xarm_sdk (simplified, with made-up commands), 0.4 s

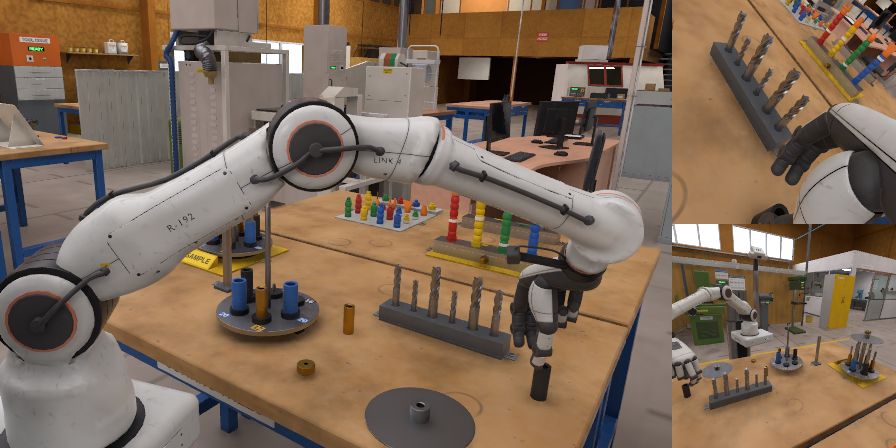R 493 -567 91, 0 2 -100, 97 26 0, 45, tips 22 33 177, 34 99 178, 9 100 178, -14 57 94, -30 56 85. Base. Camera -402 -498 539, 91 30 -28, 32 -95 3
arm.set_servo_cartesian([492.6, -567.4, 90.7, 180.0, -1.1, 105.0])
arm.set_gripper_position(281)
arm.move_thumb(21.5, 33.1, 176.8)
arm.move_index(33.7, 99.4, 177.9)
arm.move_middle(9.2, 99.6, 177.6)
arm.move_ring(-14.1, 57.3, 93.6)
arm.move_little(-30.0, 55.6, 84.7)
base.move(0.0, 0.0, 0.0)

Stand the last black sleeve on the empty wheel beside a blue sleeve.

arm.set_servo_cartesian([488.1, -589.3, 88.2, 180.0, -0.4, 104.9])
arm.move_thumb(21.7, 32.6, 176.9)
arm.move_index(33.7, 99.4, 177.8)
arm.move_middle(9.2, 99.7, 177.6)
arm.move_ring(-14.2, 57.3, 93.3)
arm.move_little(-29.8, 55.6, 83.8)
base.move(-0.1, 0.0, 0.0)
